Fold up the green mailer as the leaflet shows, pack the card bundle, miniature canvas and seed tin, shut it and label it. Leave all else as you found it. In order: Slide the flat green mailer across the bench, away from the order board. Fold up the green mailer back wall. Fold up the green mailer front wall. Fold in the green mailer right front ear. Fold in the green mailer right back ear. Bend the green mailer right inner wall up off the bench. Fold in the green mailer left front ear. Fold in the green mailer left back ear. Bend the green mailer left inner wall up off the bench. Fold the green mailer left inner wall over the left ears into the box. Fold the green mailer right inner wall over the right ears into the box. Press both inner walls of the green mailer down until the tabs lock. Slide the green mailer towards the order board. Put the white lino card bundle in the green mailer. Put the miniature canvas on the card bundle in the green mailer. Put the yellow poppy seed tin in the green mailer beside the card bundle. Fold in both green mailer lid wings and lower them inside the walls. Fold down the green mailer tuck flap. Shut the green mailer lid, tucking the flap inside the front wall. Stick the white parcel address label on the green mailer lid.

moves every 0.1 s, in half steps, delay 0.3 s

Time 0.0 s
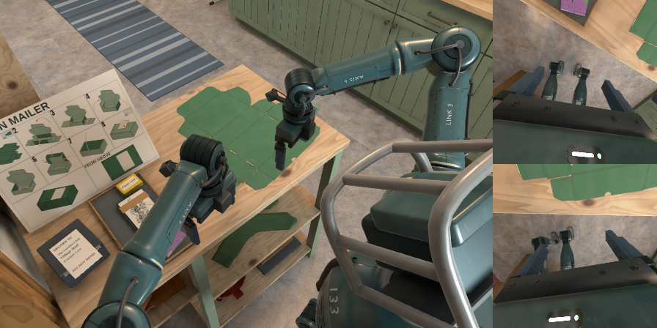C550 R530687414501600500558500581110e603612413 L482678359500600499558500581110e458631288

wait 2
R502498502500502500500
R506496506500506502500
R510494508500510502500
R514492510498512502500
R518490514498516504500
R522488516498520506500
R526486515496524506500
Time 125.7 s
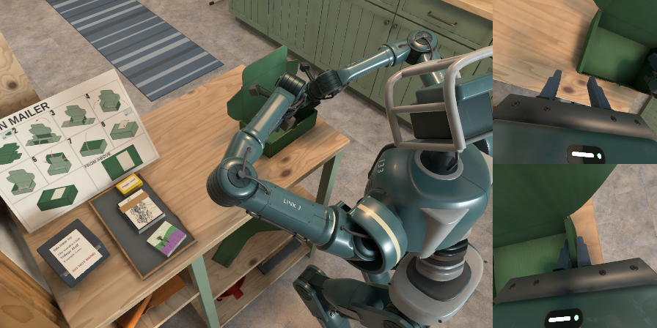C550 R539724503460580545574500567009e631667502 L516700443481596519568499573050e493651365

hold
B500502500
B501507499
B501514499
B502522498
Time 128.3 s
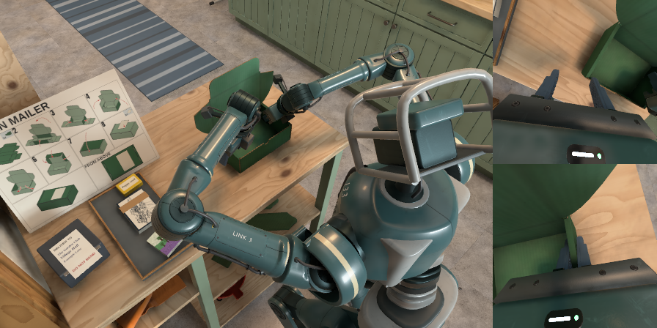C550 R518723486463581545576499565009e610667484 L486700424480597515549496587059e468652347

R554412501454536483500 L437500471506430492500
R550436509458554493503 L437502471506430492504
R544452517462566499500 L437502471506430494500
R538462517466570501500 L437502473504430494505
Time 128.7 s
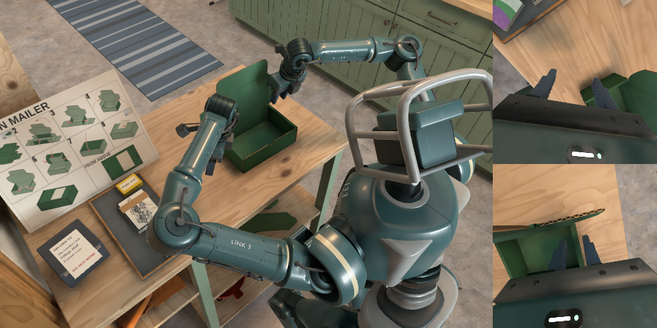C550 R527700485482596521582503557032e611658481 L473700418480598509500491600068e467653341

R536462519468570503500 L437500473504430492500
R534462517468568503503 L439500473506430492504e500502482
R530464519466568503500 L439502471506430492500
R518466522466568503500e514494498 L439500473506430492505
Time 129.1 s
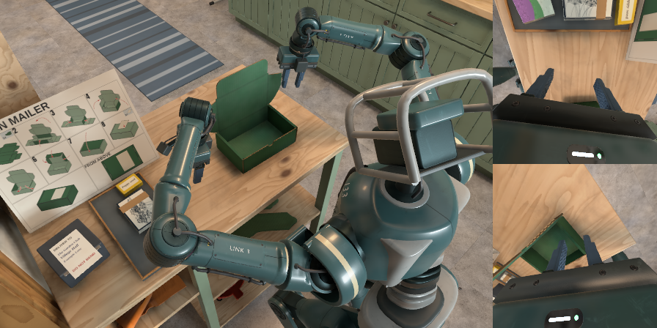C550 R536690488487599501599513512032e614656480 L460700412482598503451489586077e466655336

R487472532462566505500e488496496 L437502473506430492500
R453478539460562509500 L439502473506432494504
R425488544460556511500 L441500475504436494500
R409494546462550513500 L447502477504440494505
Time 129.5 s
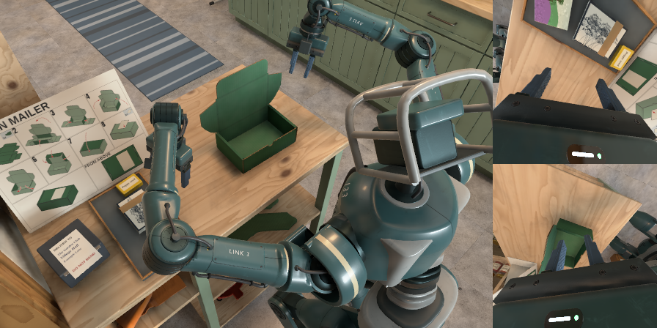C550 R541682492481597485591512460035e618655481 L447701406488599499414490551086e465657333

R423498538472536511500 L447500477506438494500
R458500519486518506500 L443502475506434492504
R488498504498504502500 L441500475506434492500
R500498502 L441500477506434494500
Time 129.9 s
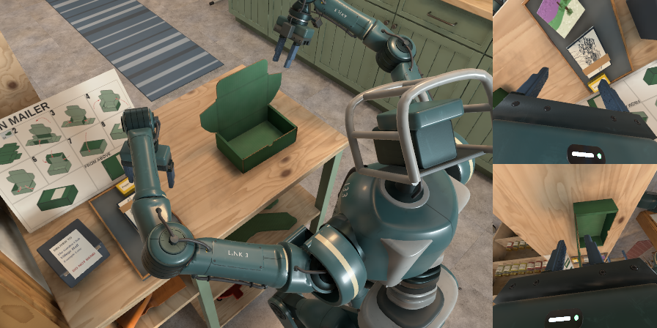C550 R525679501465588468568501427035e605657479 L435701401493600498400493506095e465658332

L454500483504448496500e500498510
L476500491502474498500
L496498498500494500500
hold
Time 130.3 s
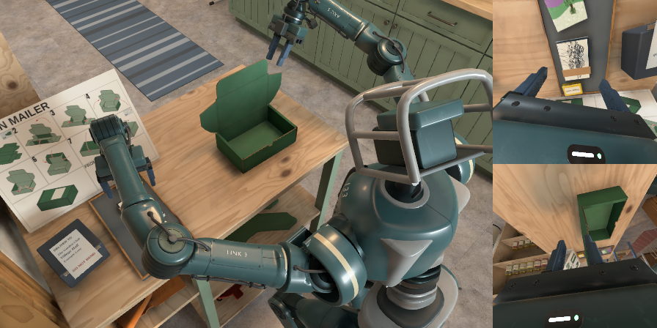C550 R522679503462587467565500424035e599658478 L423701396499600500409499459099e464660333

hold
hold
hold
hold
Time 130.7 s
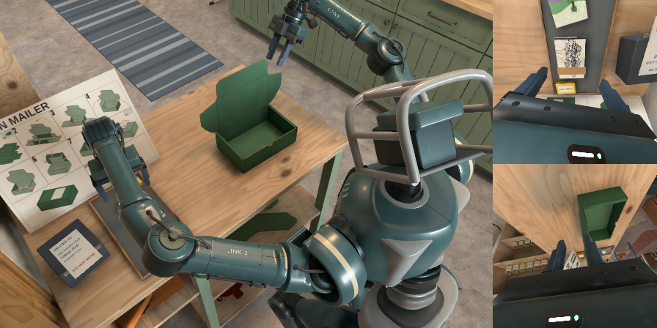C550 R522679503462587467565500424035e599658478 L422701395500600500411500454099e464659334

hold
L500498500
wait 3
L504532502500486500500
L508564506500474500500
L508582506500468498500
